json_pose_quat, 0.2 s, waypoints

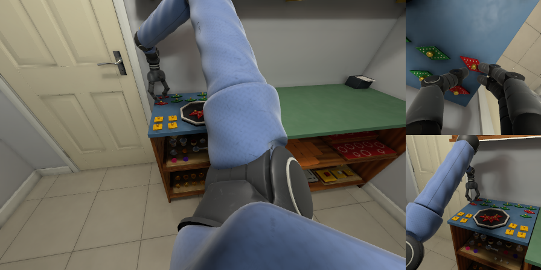R 764 -797 832, 1 0 -100, 50 86 1, 18, tips 0 -21 177, 15 20 178, -15 19 178. Base. Head -64 39. Camera 93 -84 1270, 34 -69 -63, -90 -44 0
{"arm": {"position": [0.764, -0.797, 0.832], "rotation": [0.003, 0.260, 0.965, 0.003], "gripper": 0.018, "thumb": [0.000, -0.021, 0.177], "index": [0.015, 0.020, 0.178], "middle": [-0.015, 0.019, 0.178]}, "base": [0.000, 0.000, 0.000], "head": [-1.112, 0.680]}

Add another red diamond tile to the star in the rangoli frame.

{"arm": {"position": [0.762, -0.798, 0.813], "rotation": [0.003, 0.257, 0.966, 0.002], "gripper": 0.006, "thumb": [0.000, -0.016, 0.177], "index": [0.015, 0.014, 0.178], "middle": [-0.015, 0.013, 0.178]}, "base": [0.000, 0.000, -0.001]}
